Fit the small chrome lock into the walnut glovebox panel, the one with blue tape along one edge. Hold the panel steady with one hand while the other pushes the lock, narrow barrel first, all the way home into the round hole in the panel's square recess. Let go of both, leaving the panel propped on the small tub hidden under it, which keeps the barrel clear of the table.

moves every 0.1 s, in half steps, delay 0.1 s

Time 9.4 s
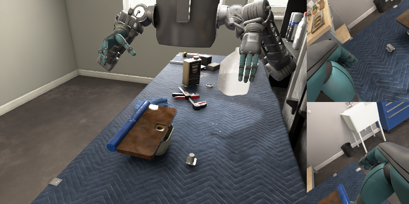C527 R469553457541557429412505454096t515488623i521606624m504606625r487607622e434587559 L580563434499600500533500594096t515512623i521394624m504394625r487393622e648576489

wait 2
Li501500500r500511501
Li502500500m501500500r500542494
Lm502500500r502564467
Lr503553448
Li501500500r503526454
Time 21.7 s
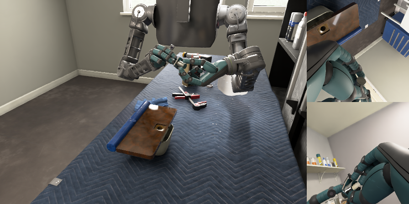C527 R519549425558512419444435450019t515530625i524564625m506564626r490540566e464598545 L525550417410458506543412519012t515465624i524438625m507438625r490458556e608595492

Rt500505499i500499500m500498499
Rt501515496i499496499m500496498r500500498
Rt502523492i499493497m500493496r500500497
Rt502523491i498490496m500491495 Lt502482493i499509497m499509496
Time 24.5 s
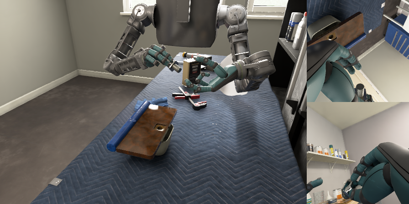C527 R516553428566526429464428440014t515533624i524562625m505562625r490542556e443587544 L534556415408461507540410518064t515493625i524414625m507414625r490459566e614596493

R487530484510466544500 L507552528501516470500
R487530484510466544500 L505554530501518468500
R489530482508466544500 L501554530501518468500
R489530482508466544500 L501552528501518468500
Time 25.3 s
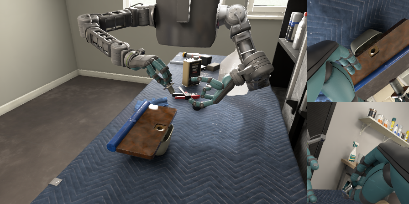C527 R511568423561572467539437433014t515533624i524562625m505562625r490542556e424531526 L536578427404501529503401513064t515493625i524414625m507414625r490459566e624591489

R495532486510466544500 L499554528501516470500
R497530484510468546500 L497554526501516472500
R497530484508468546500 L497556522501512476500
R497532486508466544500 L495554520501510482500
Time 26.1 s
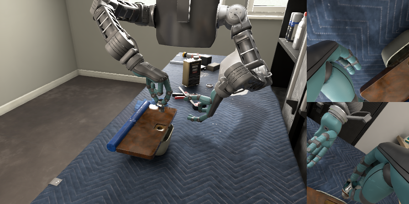C527 R507583418514599496591485461014t515533624i524562625m505562625r490542556e450512506 L535602436415529544474404513064t515493625i524414625m507414625r490459566e625589487

R500542496503486518500e533532479 L496534502500500498500
R500530498e512522492 L496526502
R498514500e500510496 L496514500
Re496504500 L498506500
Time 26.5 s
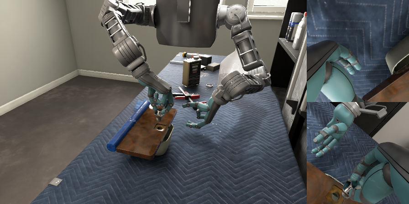C527 R507591417500600500596500472014t515533624i524562625m505562625r490542556e457518502 L534609437415530544474404514064t515493625i524414625m507414625r490459566e625591489

R500500500
Rt501520493i497488496r500501499
L498500502t500496500i500505500m500505500
R500502500t500518494i498489496m501490496 L488500506
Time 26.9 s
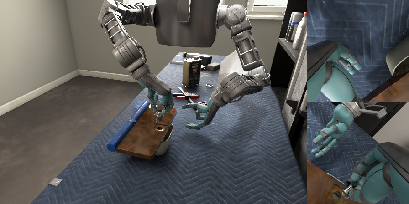C527 R507592417500600500596500472014t515533624i524562625m505562625r490542556e457519502 L534610437415530544474405514064t515493625i524414625m507414625r490459566e624591489

R498504500500498498500 L476502513m500505500
R498508502500496496500t500517494 L463502517t500497500i500505500m500505500
R498510504500496494500t501517494m500491496 L455502522t500497500i500505500m500505500
R498510504500496494500i498490497 L455502522t500496500i500505500m500505500
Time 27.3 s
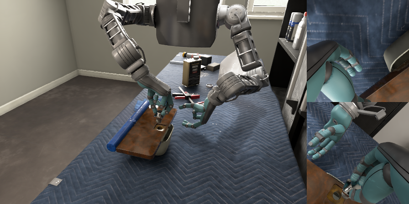C527 R507593417502600499596498473014t515533624i524561625m507562625r490543556e457520502 L530610439415530544474405514054t515489625i524419626m507420626r490459566e622592490

R498510504500496494500 L461500520t500496500i500505500m500505500
R500510504500496494500 L471500515t500496500i500505500m500505500
R500512504500494494500 L478500511t500496500i500506500m500505500
R498512504500496492500 L490500506t500496500i500506500m500506500
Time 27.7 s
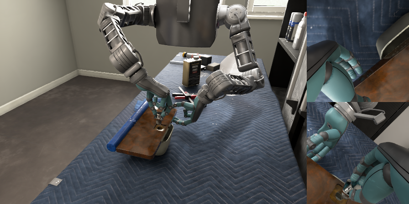C527 R507595418506600499597494476014t514532624i524561625m507562625r490543556e455523502 L521610443415530544474405514043t515484625i524426626m507426626r490459566e618593490

R498510502500496492500 Lt499495500i500506500m500506500
R498510502500496494500 L500500500t499495500i500506500m500506500
R500510504500496496500 Lt500494500i500506500m500506500
R500508502498496496500t503517495i498491497m499491497 Lt500494500i500506500m500501500
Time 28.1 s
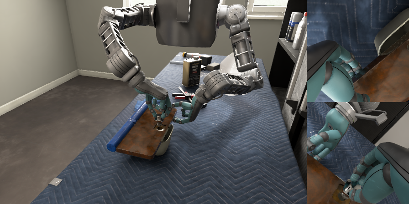C527 R506597418511599499597489479014t514532624i524561625m507562625r490543556e455526503 L520610444415530544474405514032t515479625i524433626m507433626r490459566e617593490

R498506502 Lt500494500i499501500
R498504500500498498500 Lt500494499
Lt500494499
Lt500494499
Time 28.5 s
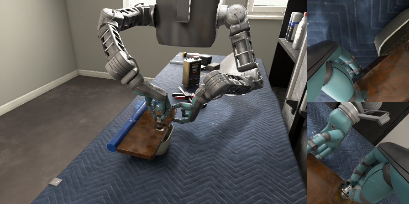C527 R506598419513599499597487481014t515532625i524561625m506562626r490543556e454528503 L520610444415530544474405514024t515473625i524434626m507434626r490459566e617593490

Lt500496500i500501499
hold
Lt500498500
Lt500497500
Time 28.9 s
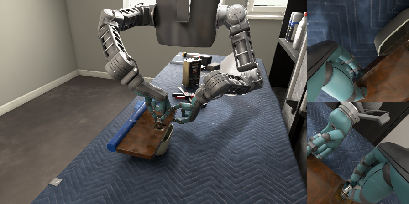C527 R506598419513599499597487481014t516532625i524561625m506562626r490543556e454528503 L520610444415530544474404514019t515467624i524433625m507433626r490459566e617593490

R502500500 Lt500497500i500501500
R502502498 Lt500498500i500502500m500503499
R502506498 Lt501492497i499506498m499507497r500500498
R500506498 Lt501486495i499509498m499510497r500500497
R500506498 Lt501485494i499509497m499509496
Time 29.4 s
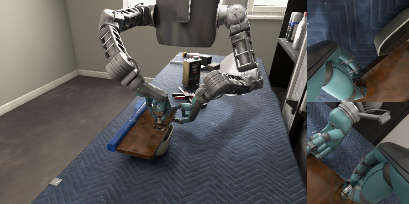C527 R507599419513599499597487481014t516532625i524561625m506562626r490543556e455529502 L520610444415530544474404514016t515465624i524434625m506434625r490459565e617593490

R500506498 Lm500509497r500500497
R500508500 Lr500500497
R500510500
R500512500 Lr500500497
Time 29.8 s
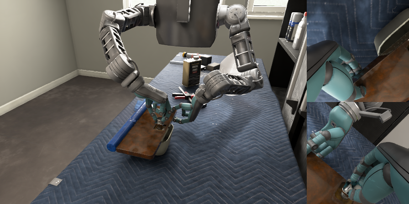C527 R507600418513599499597487481014t516532625i524561625m506562626r490543556e455530502 L520610444415530544474404514015t515465623i524435625m507435625r490459561e617593490

R500516500
R500518502
R500518502 Li499509498r500499498
R500516502
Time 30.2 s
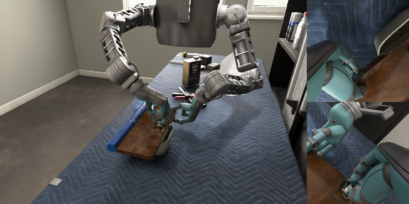C527 R507602418514599499597486481014t516532625i524561625m506562626r490543556e456531502 L520610444415530544474405514015t515464623i524434625m507434626r490459559e617593490

hold
Lr500499498
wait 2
R500512502
R500518502
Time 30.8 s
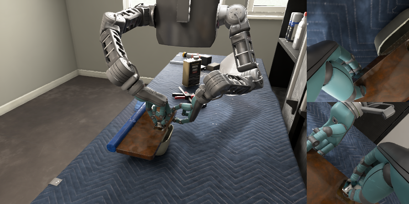C527 R507603418514599499597486481014t516532625i524561625m506562626r490543556e456532502 L520610444415530544474405514015t515464623i524434625m507434626r490458556e617593490

R500522502
R500524502
R500526502
R500526504t501517494
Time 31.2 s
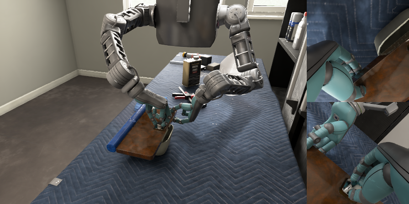C527 R507606418514599499597486481014t516532625i524561625m506561626r490543556e457533502 L520610444415530544474405514015t515464623i524434625m507434626r490458556e617593490

R500526504
R500524502 Lt501488496i498510497m499510496r499499500
R500524502
R500524504t501518494i499492497
